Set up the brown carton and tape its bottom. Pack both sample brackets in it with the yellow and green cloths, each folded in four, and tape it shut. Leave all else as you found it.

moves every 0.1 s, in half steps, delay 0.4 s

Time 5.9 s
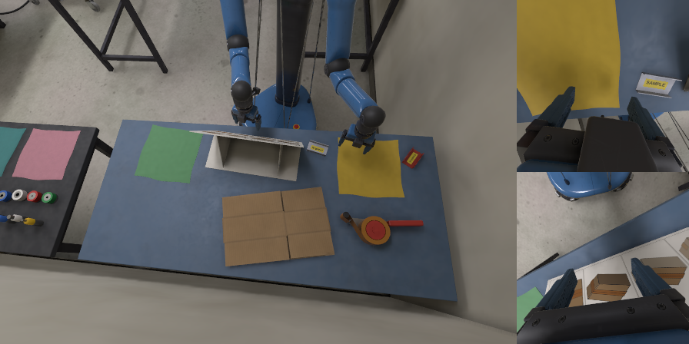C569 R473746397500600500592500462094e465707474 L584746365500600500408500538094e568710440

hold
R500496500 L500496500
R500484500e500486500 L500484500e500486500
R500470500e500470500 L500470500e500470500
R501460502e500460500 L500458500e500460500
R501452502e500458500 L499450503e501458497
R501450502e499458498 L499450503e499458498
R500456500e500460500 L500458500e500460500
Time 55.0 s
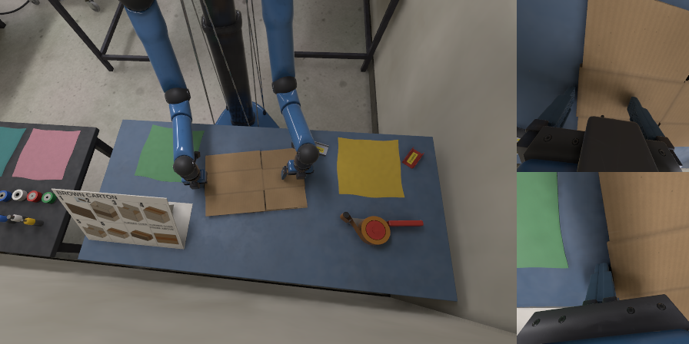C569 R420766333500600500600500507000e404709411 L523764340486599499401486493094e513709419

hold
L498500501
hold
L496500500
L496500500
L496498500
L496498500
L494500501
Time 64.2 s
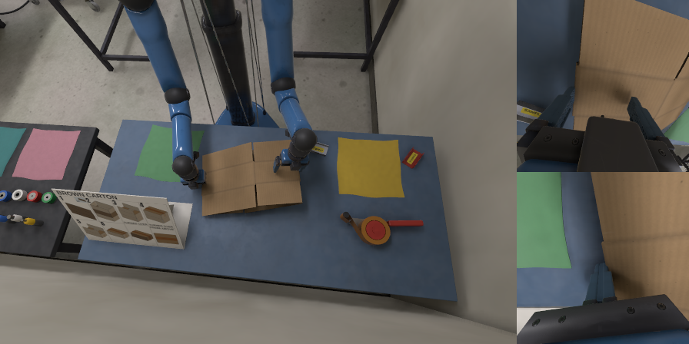C569 R418766333499600500600501507000e404709412 L514740340480598494402480493094e512708417

L489490501495498512500
L488490499495498512500
L488490499495500512500
L488490499496500511500
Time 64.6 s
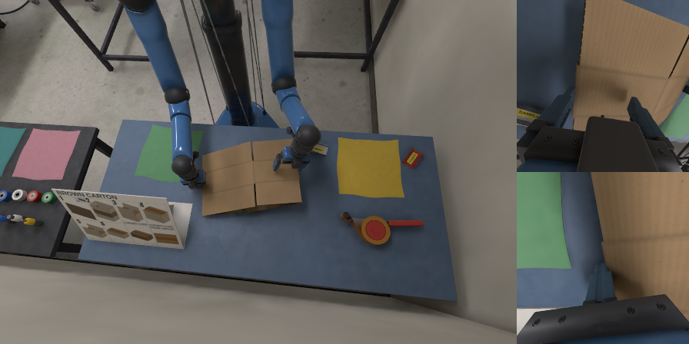C569 R418766333500600500600500507000e404709412 L514737339475596490404474493094e513709418

L488492499496498511500
L488492499495498512500
L487492500496500513500
L485492501497500513500
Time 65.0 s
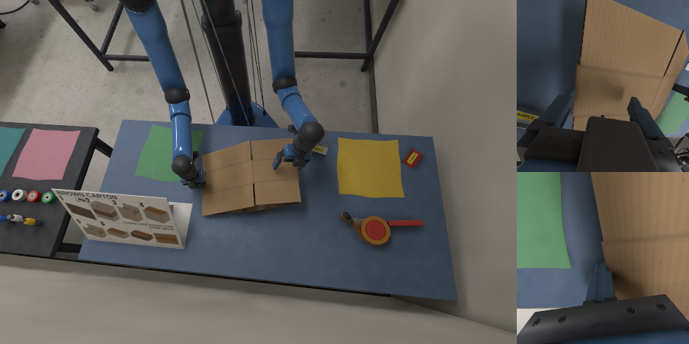C569 R418766333500600500600500507000e404709412 L513734339469594487406468493094e513709419

L484492499496498511500
L484492499496498511500
L482494500497500513500
L482494500497500513500
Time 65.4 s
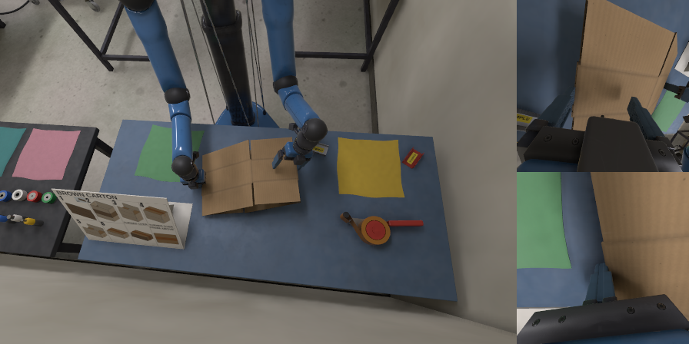C569 R418766333500600500600500507000e404709412 L512731339463592484408462493094e514709420

L481496498497500513500
L479496499497500513500
L477496498497500513500
L477498498497500513500
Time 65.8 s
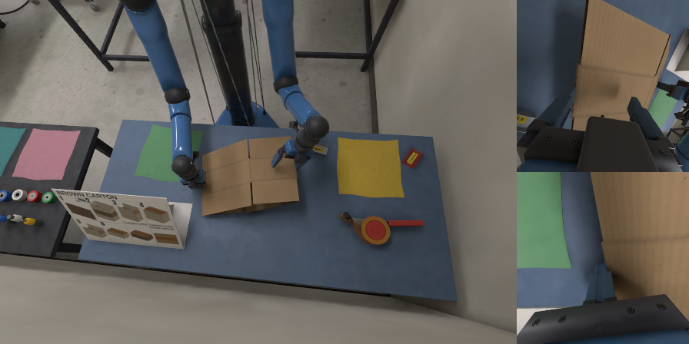C569 R418766333500600500600500507000e404709412 L511728339460590481410458493094e515709420

L475500499497500513500
L474502497499500512500
L472502498500500513500
L470502497499500516500
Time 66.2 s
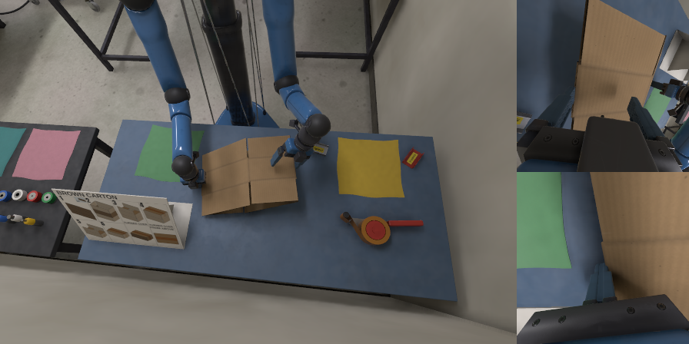C569 R418766333500600500600500507000e404709412 L510726339457588480411455494094e515709420

R499500498500500500500 L500504500501500497500
hold
L498504496
L497500499499500507500
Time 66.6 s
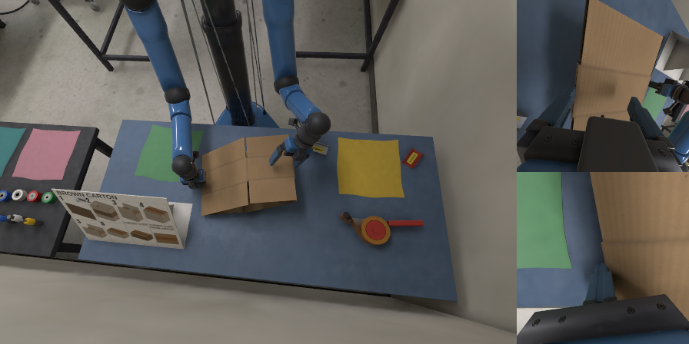C569 R418766333499600500600501507000e404709412 L509724339455587479412453493094e515709420

hold
hold
hold
hold
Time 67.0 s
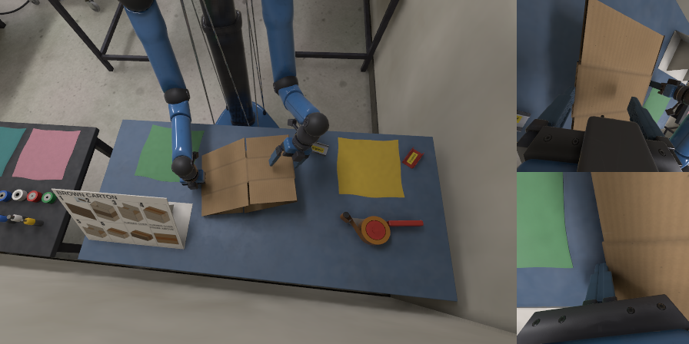C569 R417766333499600500600501507000e404709412 L509724339457588480411455493094e515709419

hold
L496498502499500503500
L496494502497498504500
R501498502501500497500 L496492502496498506500
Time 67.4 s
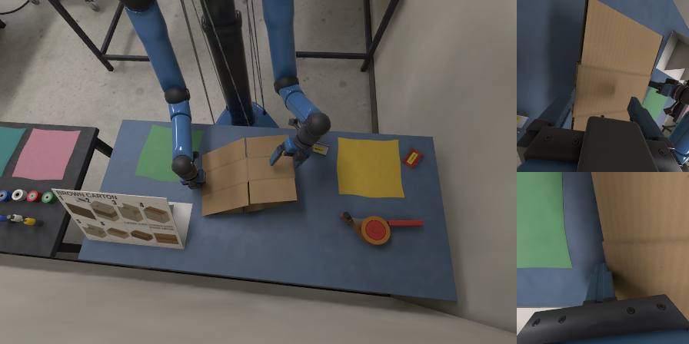C569 R418766333499600500600501507000e404709412 L509724339456587479412454494094e515709419

L496488500496498509500
L494488501496498506500
R502498499499500498500 L494488501496500506500
L494490501496500506500
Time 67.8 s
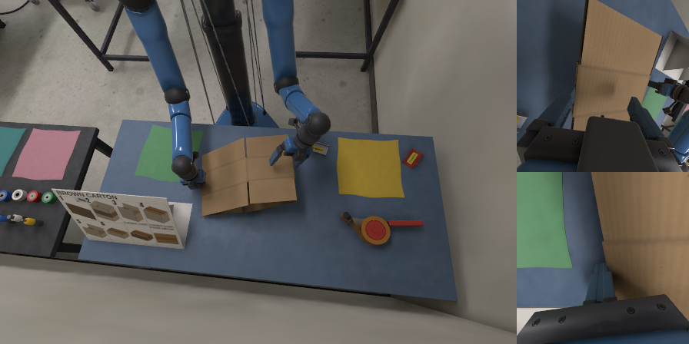C569 R418766333499600500600501507000e404709412 L509723339455587479412453493094e515709420

R500496500501500497500 L494490501496498506500
R500496500500500496500 L492488502498498505500
L491488500498498505500
R503498501501500497500 L491490500498500505500
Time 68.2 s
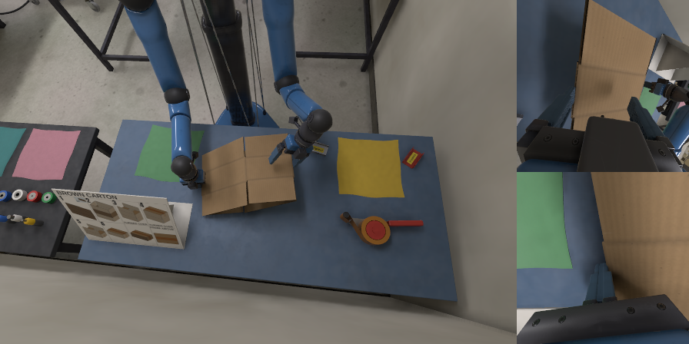C569 R418766333500600500600500507000e403709412 L508721339451584476414449494094e516709421

L491492500498500505500
R502498499501500497500 L491490500498498505500
L491490500
R502496499500500496500 L491490500498500505500
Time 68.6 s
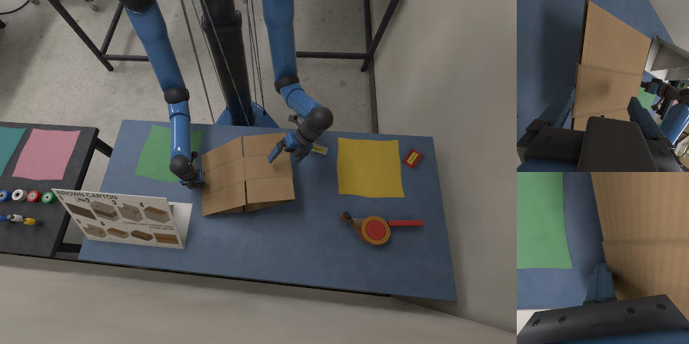C569 R417766333502600500600498507000e403709412 L507719339449582474416446494094e516709421

L491490500498500505500
R501498502 L491490500
R501498502499500498500 L491490500498500505500
R500498500500500496500 L491492500
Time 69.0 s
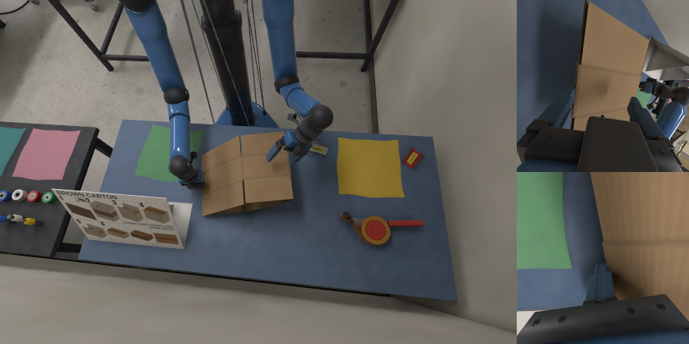C569 R418766333503600501600497507000e403709411 L506716339447580473418444494094e516709421

L491492500500500504500
R502496499500500496500 L490490498500500504500
L490490498
L491490500498500505500
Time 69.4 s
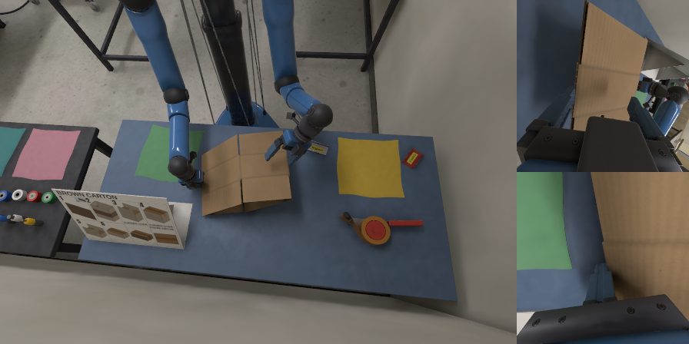C569 R418766333505600500600495507000e403709412 L504714339445578472419441494094e516709421

R501498502501500497500 L489490501
R501498502500500496500 L491492500
R500498500500500496500 L490492498499500503500
L490490498500500504500
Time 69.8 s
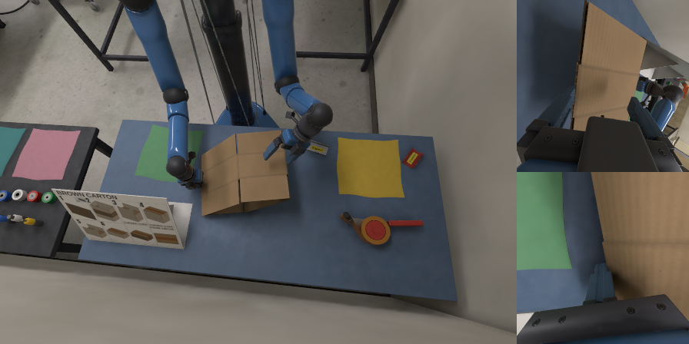C569 R418766333508600500599492507000e402709412 L503712339443577472421439494094e516709420

R502498499501500497500 L489490501500500504500
R503498501500500496500 L489492501500500504500
L491492500
R500498500501502497500 L490490498499500503500
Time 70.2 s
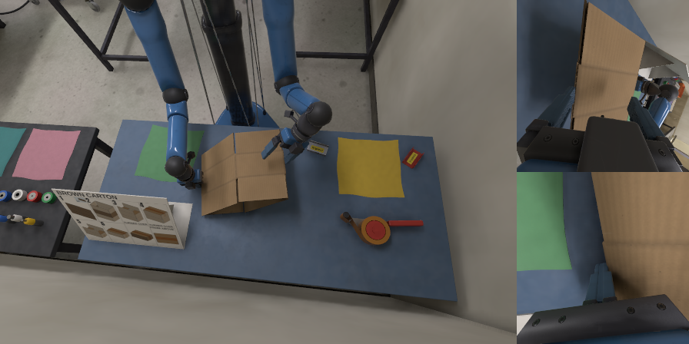C569 R418766333510600501599490507000e402709412 L501710339441576471422438495094e515709420

R500498500500500496500 L490490498498500505500
R500498500500500496500 L491492500
R501498502500500496500 L491492500
R501498502500500496500 L491492500500500504500
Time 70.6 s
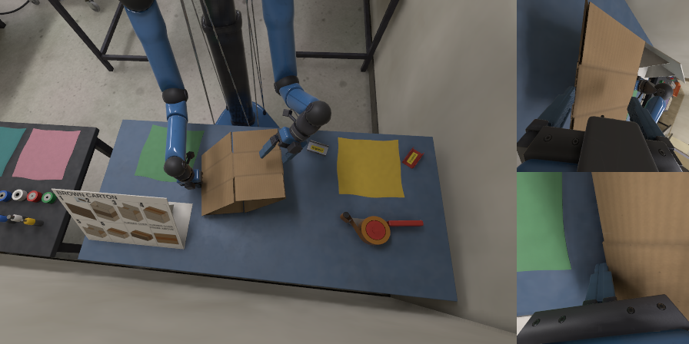C569 R418766333512599501599488508000e401709412 L499708339440574471423436494094e515709419

R501498502500500496500 L491492500
R503498501502500495500 L490492498
L488492499499500503500
R500498500500500496500 L488492499500500504500
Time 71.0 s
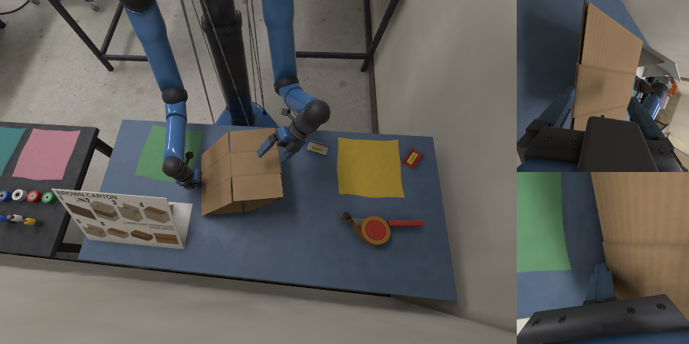C569 R418766333514599501599486507000e401709412 L497706339438573471425434495094e515708419

R500496500500500496500 L489492501
R500496500500500496500 L489492501499500503500
R500498500500500496500 L490492498499500503500
R501498502502500495500 L490494498500500504500
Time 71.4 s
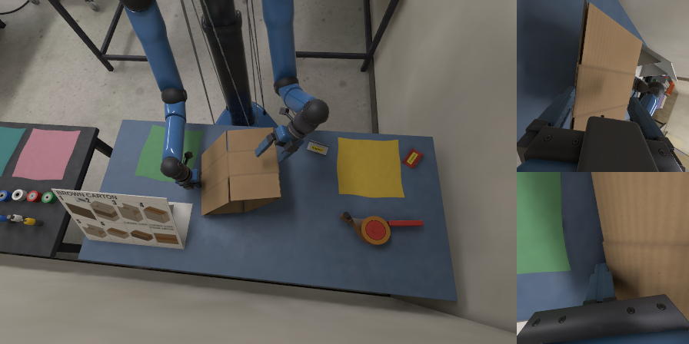C569 R418765333518598501598482507000e400709412 L495704338437572471426433495094e515708418

R503498501502500495500 L488494499
R502498499500500496500 L489492501
R502498499500500496500 L490492498501502502500
R501498502500500496500 L490492498500502504500
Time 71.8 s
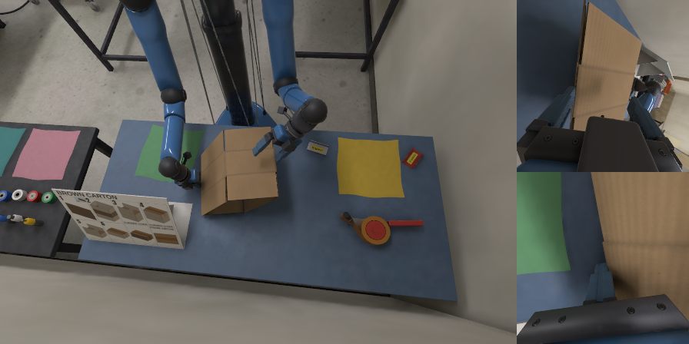C569 R418765333521598501598479507000e400709412 L493702338436571471427432495094e514708418

R501498502499500494500 L490492498500500504500
R500498500501500493500 L489492501
R500498500 L489492501499500503500
R503498501501500497500 L491494500
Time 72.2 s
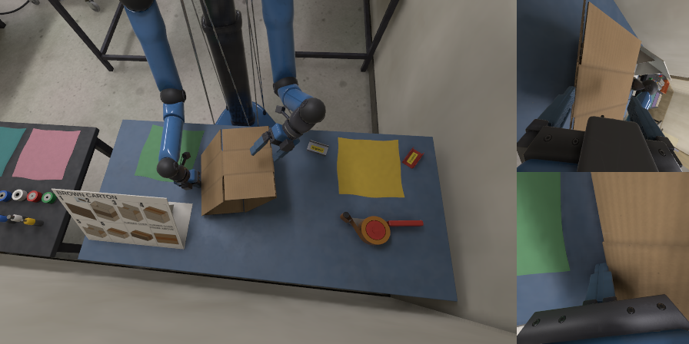C569 R418765333524597502597476507000e399709412 L491701338435570471428431495094e514708417

R503498501500500496500 L493496499
hold
hold
hold
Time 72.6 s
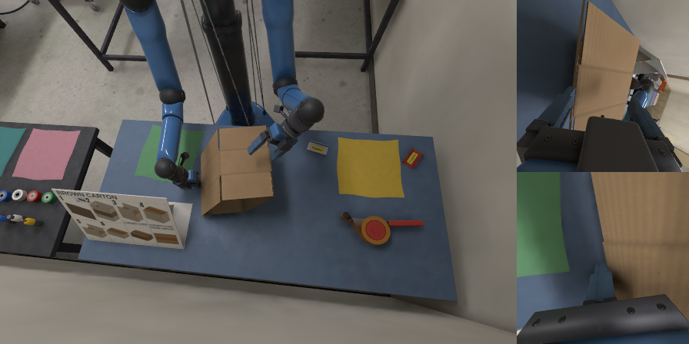C569 R418765333528596502596472507000e399709412 L489699338433569472430429495094e514708416

L497498499501500502500
R501498502501500497500 L494496501
L491496500501502502500
R500498500500500496500 L488496499
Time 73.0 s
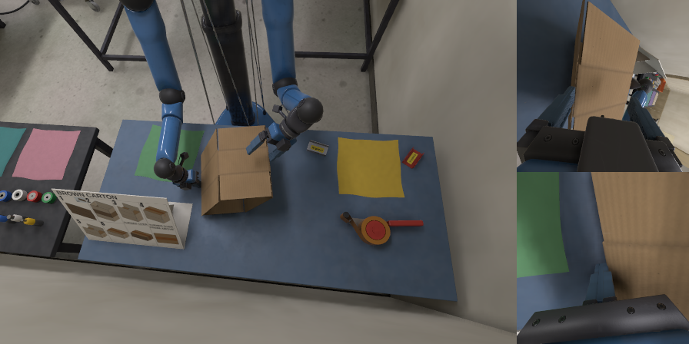C569 R418765333530595502595470507000e398709412 L488699338433568472430429495094e514707416

R500498500502500495500 L488496499
R498498501502500495500 L488496499502500504500
R500498500500500496500 L488494499502502504500
R500498500500500496500 L488494499
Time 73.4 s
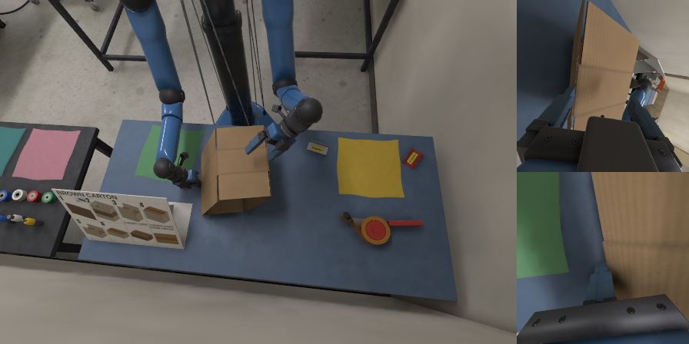C569 R418765333531595502595469507000e398709412 L487698338432568473430429495094e513707415

R500498500499500494500 L488494499499502503500
R500498500501502493500 L488494499
L488494499501500502500
R500498500500500496500 L488496499502500504500
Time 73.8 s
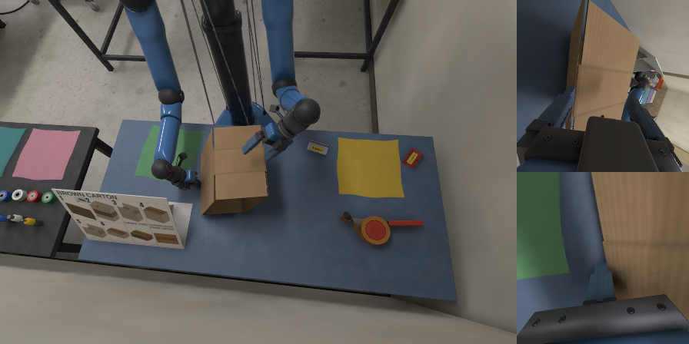C569 R418765333535594503594465507000e398709411 L484697338431568474431428495094e513707414

R500498500500500496500 L488496499
R501498502502500495500 L488496499501502502500
R501498502502500495500 L488494499501502502500
R500498500500500496500 L488496499
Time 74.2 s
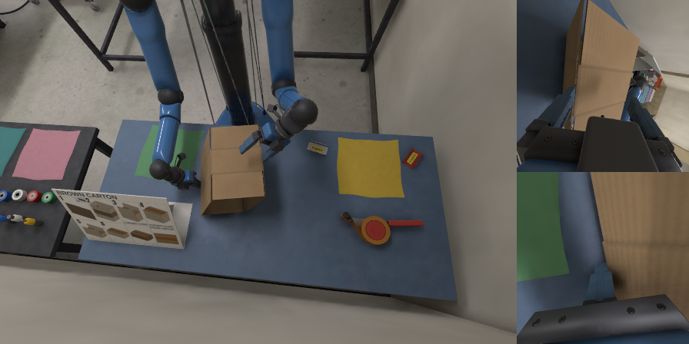C569 R418765333538592503592462506000e397709411 L482696337430567475432427495094e512706414

R500498500500500496500 L490496498501502502500
R500498500502500495500 L491494500
R500498500501500493500 L489496501501500502500
L488496499502500504500
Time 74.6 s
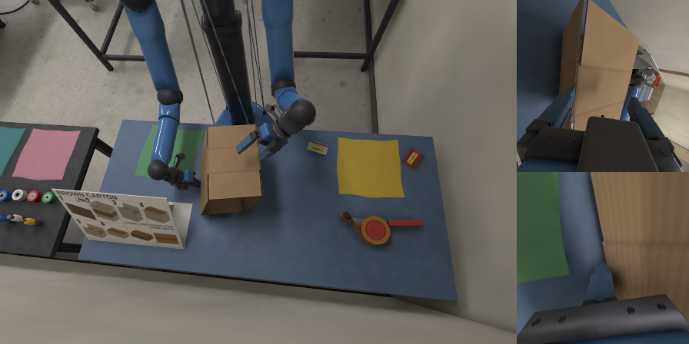C569 R418765333542591503591458506000e396709411 L480695337429566476433426495094e512706413

R501498502500500496500 L488496499
R501498502500500496500 L487496500501502502500
R500498500502500495500 L487496500501502502500
R500498500502500495500 L488496499501502502500
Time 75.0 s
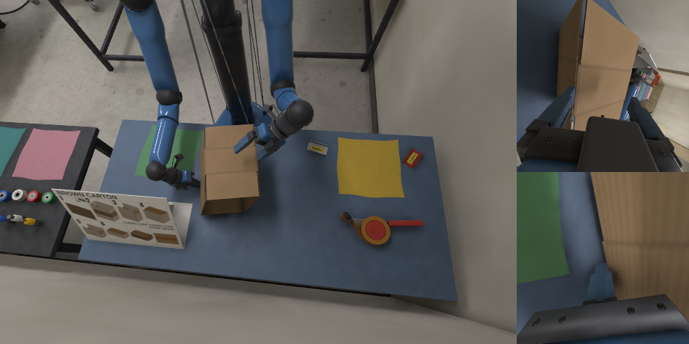C569 R418765333545589503589454506000e396709411 L477694337428566477434425495094e511706412

R500498500499500494500 L490496498
R501498502499500494500 L488496499501502502500
R501498502502500495500 L487496500500502504500
R500498500502500495500 L488496499
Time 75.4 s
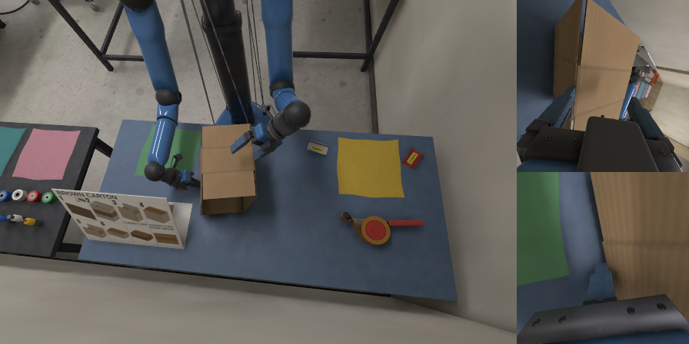C569 R418765333549587504587451506000e395709410 L475693337427565479434425495094e510705411

R500498500500500496500 L488498499501500502500
R500498500500500496500 L488498499501502502500
R501498502502500495500 L488496499501502502500
R500498500502500495500 L488496499
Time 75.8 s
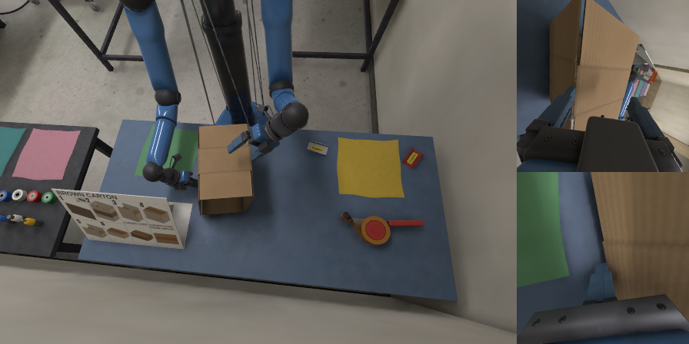C569 R418765333552585504585448506000e394709410 L472692337426564480436424496094e510705410

R500498500499500494500 L488496499501500502500
R500498500499500494500 L488496499502502504500
R501498502502500495500 L488498499
R501498502502500495500 L488498499
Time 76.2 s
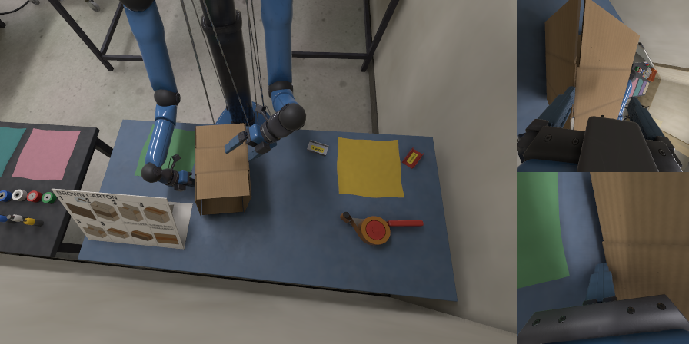C569 R418764333555583505583444506000e394708410 L470692336425564482436423496094e509704409

R500498500500500496500 L488498499501502502500
R500498500500500496500 L488498499
R500498500500502496500 L488498499
R500498500502502495500 L487498500501500502500
